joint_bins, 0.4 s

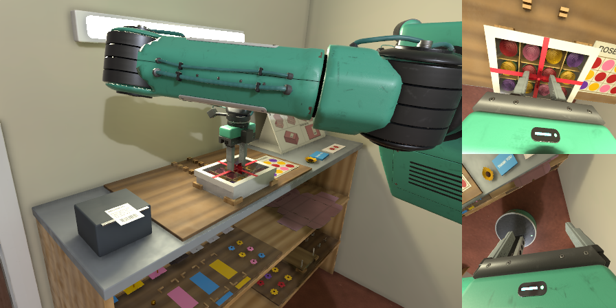R joints 147 79 -128 124 -72 99 -137, 412 -406 1074, 0 0 -100, 0 -100 0, 110. L joints 95 41 -106 109 -90 77 -99, 542 168 877, -1 -1 -100, 23 -97 0, 42. Torso joints 588. Base. Camera -106 654 1195, 77 -55 -33, -57 -82 4

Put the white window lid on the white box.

128 128 128 128 128 128 128 255 128 128 128 128 128 129 128 131 128 128 128 128
